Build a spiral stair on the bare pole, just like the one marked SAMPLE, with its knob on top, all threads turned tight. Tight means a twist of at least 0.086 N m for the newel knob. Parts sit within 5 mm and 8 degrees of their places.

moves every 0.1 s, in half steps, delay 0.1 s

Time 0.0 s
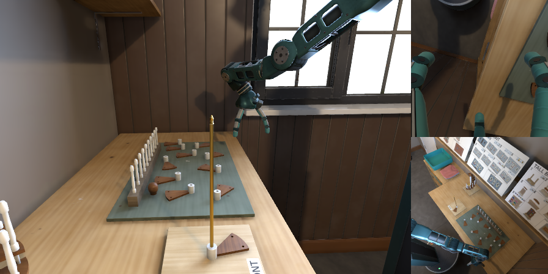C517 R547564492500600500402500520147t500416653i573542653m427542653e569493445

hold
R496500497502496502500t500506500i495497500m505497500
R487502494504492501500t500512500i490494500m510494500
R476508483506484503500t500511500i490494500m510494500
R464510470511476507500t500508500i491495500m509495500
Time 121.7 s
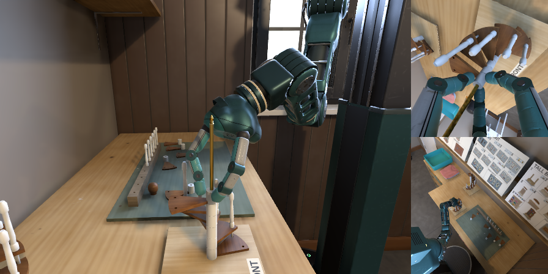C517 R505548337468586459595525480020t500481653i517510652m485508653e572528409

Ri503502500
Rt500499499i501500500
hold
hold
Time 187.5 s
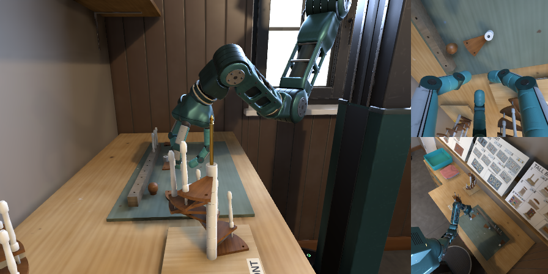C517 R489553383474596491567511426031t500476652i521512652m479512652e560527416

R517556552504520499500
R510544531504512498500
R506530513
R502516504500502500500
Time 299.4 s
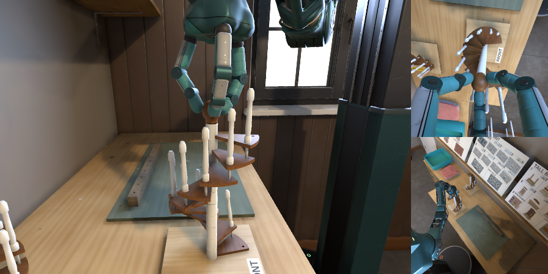C517 R504514337492599490593504463024t500480650i518510650m482510651e558479389

R498500502500396500500
R498500500500406500500i498499499
R498500500500420500500t500500501m503498499
R498500500498442500500t500511496i485491493m517490492
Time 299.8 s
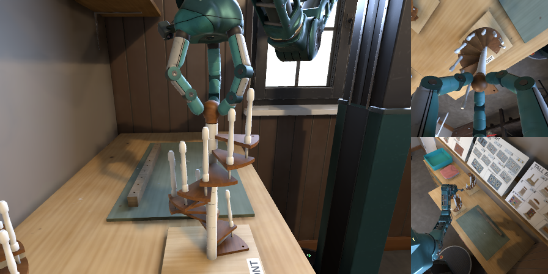C517 R504514337501599487593504535024t500479650i517510650m482511651e556486398

R500500500498464500500t500521489i473485482m528484481
R500500500500490500500t500524486i470483478m531482477
R500500500500514500500i471483479m530483478
R500500500500536500500
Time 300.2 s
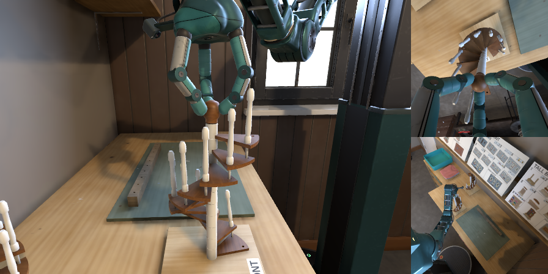C517 R504514337504599488581504559020t500482650i515509650m484509650e554487400

R500500500500552500500
R502500500500568500500
R502500500500580500500
R502500500500588500500
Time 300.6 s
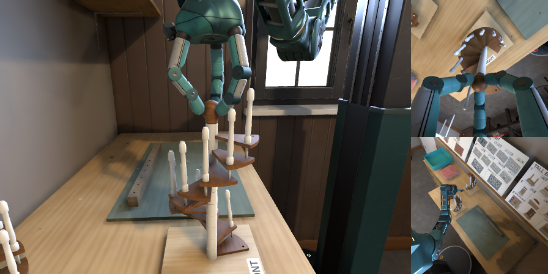C517 R504514337499599486598504521019t500482650i515509650m484509650e557486397

R502500500500592500500
R502500500500590500500
R500500500500584500500
R500498500500574500500
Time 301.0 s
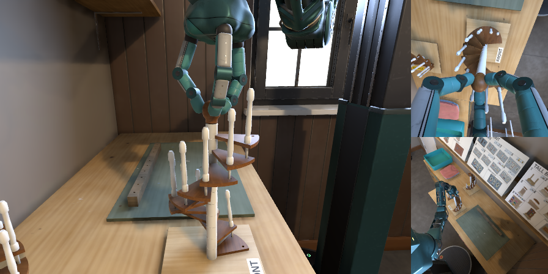C517 R505514337491599490590504456019t500482650i515509649m484509650e559480390

R500498500500562502500t500517491i478487486m523486485
R500498500500544502500t500506497i492495496m509495496
R500498502500526500500t500499500i500500501m499500500
R498500502500502500500t500499500i501500500
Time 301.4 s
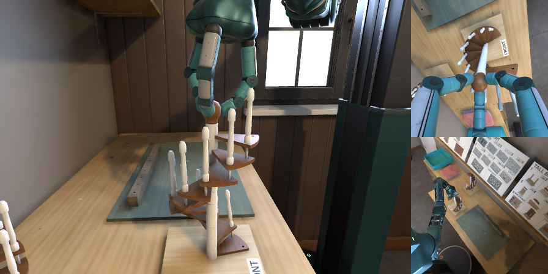C517 R505514337487599494565505424021t500481650i516509650m483510651e557470383

R498500502500478500500
R498500502500452498500
R498500502500430498500
R498500502500412500500
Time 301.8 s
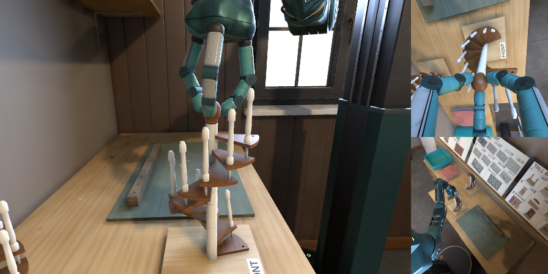C517 R505514337489599492580504441024t500479650i518510650m482511651e558473385

R498500502500400500500i498499499
R498500502500396500500m502499499
R498500500498396500500
R498500500498406500500t500501499i498499499
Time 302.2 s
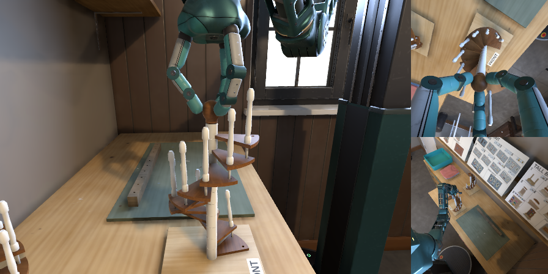C517 R504514337498599487599504510024t500479650i517510650m482511651e558484394

R498500500498420500500t500500501i498499500m503498499
R498500500500442500500t500511496i485491493m516490492
R500500500500464500500t500521489i473485482m528484481
R500500500498490500500t500524486i470483478m531482477
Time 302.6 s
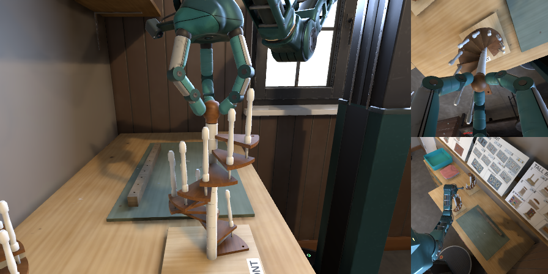C517 R504514337504599488581504558021t500481650i516509650m483510650e555487399

R500500500498514500500
R500500500500536500500m530483478
R500500500500552498500
R502500500500568500500i472484479
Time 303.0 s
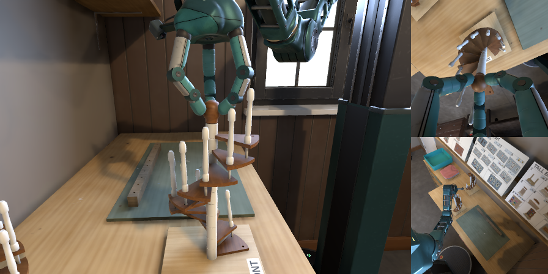C517 R504514337502599487589504546020t500481650i515509650m484509650e555487399

R502500500500580500500
R502500500500588500500
R502500500500592500500
R502500500500590500500
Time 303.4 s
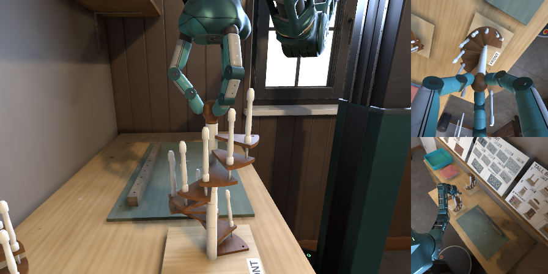C517 R505514337495599487599504487020t500481650i515509649m484509650e558484394

R500500500500584500500
R500500500500574500500
R500498500500562500500t500517491i478487486m523486485
R500498500500544500500t500506497i492495496m509495496
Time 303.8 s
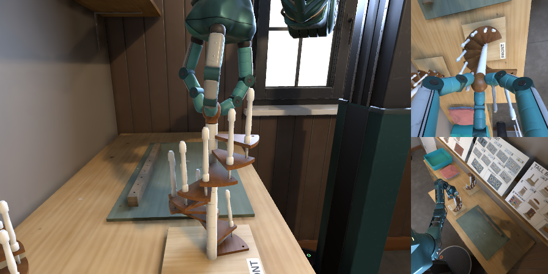C517 R505514337488599492575504434020t500482650i515509649m484509650e558474386

R500500502500526500500t500499500i500500501m500500501
R498500502500500500500t500499500i501500500m499500500
R498500502500478500500
R498502502500452500500
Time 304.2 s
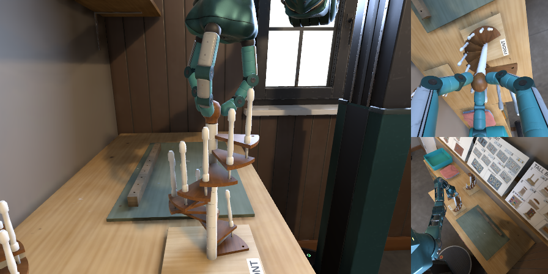C517 R505514337487599494567504426024t500479650i517510650m482511651e557469383

R498500500500432500500
R498500500500412500500i498499499
R498500502500400500500m502499499
R498500502500396500500
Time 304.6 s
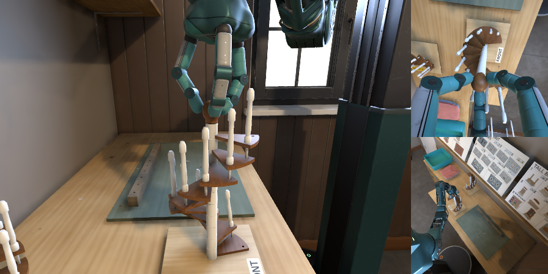C517 R505514337493599488596504472025t500479650i518510650m482511651e559479389

R498500500500396500500t500502499
R496500501498406500500i497499499m502499499
R498500500498420500500t500500501i498499500m503498499
R498500500500442500500t500510496i485491493m516491492
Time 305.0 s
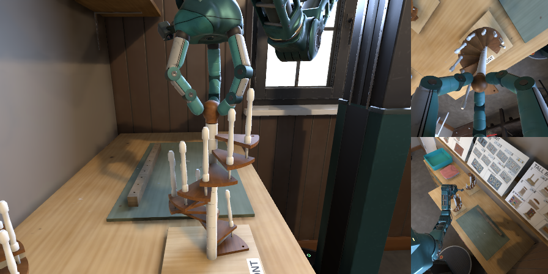C517 R504514337502599487591504542024t500480650i517510650m482510651e556486398

R500500500500464500500t500520489i474485482m528484481
R500500500498490500500t500523487i470483478m530483478
R500500500498514500500
R500498500500536500500
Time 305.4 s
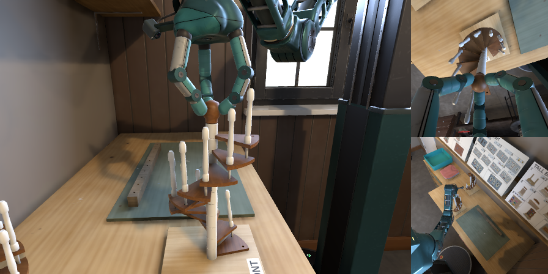C517 R504514337504599487581504559019t500482650i515509649m484509650e554487400

R500498500500552500500i472484479
R500500500500568500500
R502500500500580500500
R502500500500588500500
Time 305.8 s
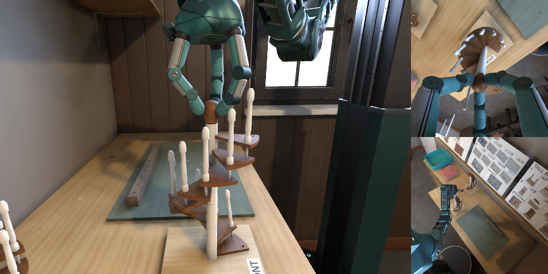C517 R504514337500599486596504528019t500482650i515509649m484509650e557486397

R502500500500592500500
R502500500500590500500
R500500500500586500500
R500498500500574500500
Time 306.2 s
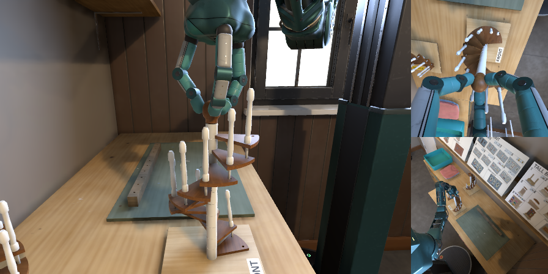C517 R505514337491599489590504456019t500482650i515509649m484509650e559480390

R500498500500562500500
R500498500500544500500
R500498502500526500500
R500498502500512500500
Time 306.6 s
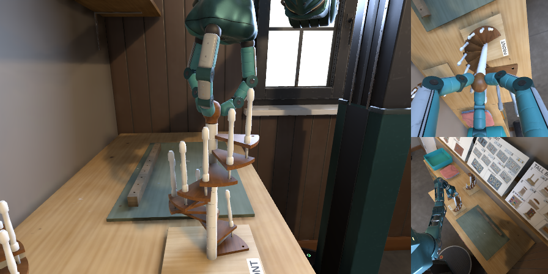C517 R505514337487599494565504424019t500482650i515509649m484509650e557470383

hold
hold
Rt500517491i478487485m523487485
R498498502500496500500t500506497i492495496m508495496
R498498502500488500500t500499500i500500501m499500500
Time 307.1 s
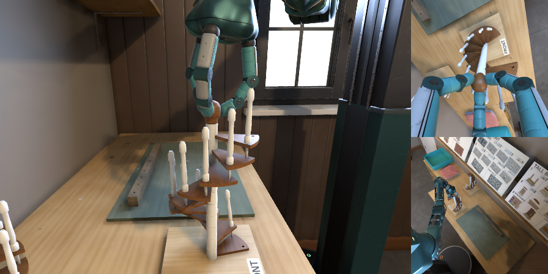C517 R505514337487599495562504422019t500482650i515509649m484509650e556468382

R498500502500476500500t500499500i501500500
R498500502500454500500
R498500502500432500500
R498502502500412500500i498499499
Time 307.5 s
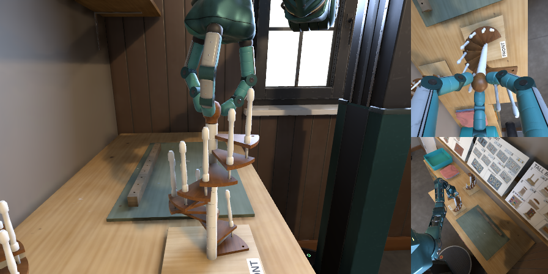C517 R504514337489599492576504435024t500480650i518510650m482510651e557473385

R498502502500400500500
R498500502498394500500m502499499
R498500502498396500500i497499499
R498500500500406500500t500501499
